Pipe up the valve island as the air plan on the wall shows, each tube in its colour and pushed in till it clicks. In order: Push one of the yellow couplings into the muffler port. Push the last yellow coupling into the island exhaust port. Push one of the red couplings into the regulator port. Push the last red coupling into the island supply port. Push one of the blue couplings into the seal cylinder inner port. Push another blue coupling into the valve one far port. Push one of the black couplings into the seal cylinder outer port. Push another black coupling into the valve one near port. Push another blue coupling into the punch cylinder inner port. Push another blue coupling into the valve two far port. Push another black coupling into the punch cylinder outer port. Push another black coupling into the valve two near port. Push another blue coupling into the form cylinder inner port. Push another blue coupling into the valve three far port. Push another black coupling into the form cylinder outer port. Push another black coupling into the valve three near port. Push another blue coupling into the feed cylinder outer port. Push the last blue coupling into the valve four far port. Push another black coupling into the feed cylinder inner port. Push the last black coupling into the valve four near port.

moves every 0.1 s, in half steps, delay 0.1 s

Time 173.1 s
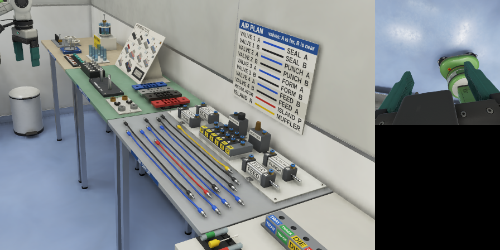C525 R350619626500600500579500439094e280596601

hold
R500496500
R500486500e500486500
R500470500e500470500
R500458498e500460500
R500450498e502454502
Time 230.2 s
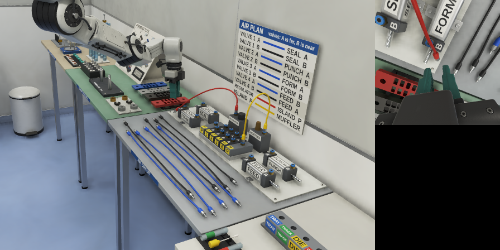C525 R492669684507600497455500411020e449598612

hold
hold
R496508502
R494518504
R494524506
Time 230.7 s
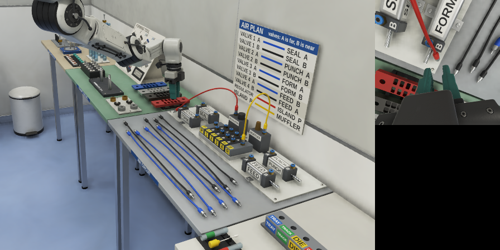C525 R492671684507600497455501411020e448597612

R492526506498498500500e489468523
R492526504e488466525
R502514504502500500500e497474516
R504508508e508484500
R504508502e518494493
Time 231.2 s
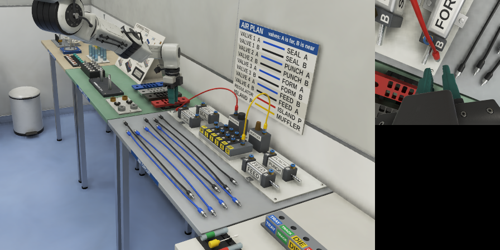C525 R491676686508600497456501410020e446591617

R500516494498500500500e518498493
R496516494e512494497
R498514496e506490500
R504508494e506488500
R504504494
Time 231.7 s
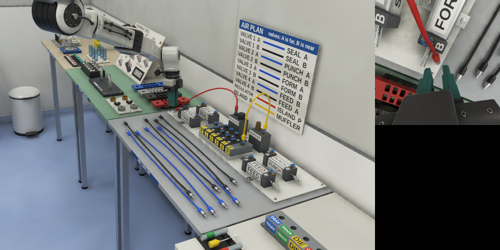C525 R491680685508600497456500410020e449589616

hold
hold
R500498500
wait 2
R504498504504498498500e547490477
R502496500506494496500
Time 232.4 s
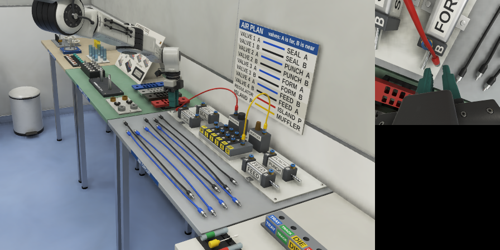C525 R491680685508600498457501410020e453588614

R503496490508488494500
R498496492512486495500
R500494496512488495500
R500496496510488497500
R500498498506492498500
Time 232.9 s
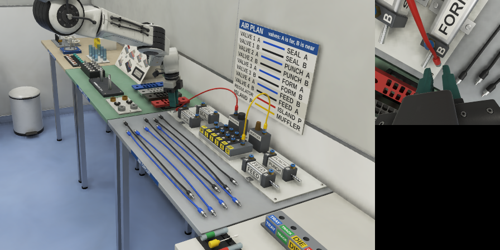C525 R492679684512599508467511406020e472584602

hold
hold
hold
Re499518490
Re495536484
Re491542483
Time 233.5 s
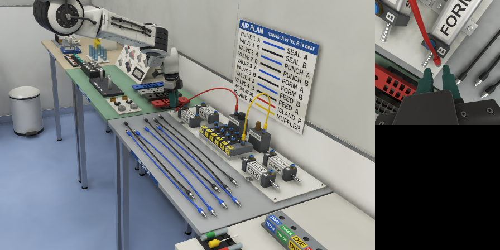C525 R492679683512599509468513406020e472588599

Re487542487
Re483542489
Re481538491
Re476538493
Re476536495
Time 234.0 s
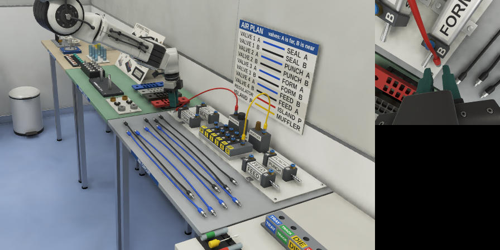C525 R492679684512599509468512406020e468599597

Re472534498
Re472530500
Re472526502
R500500498e472524504
Re470522506
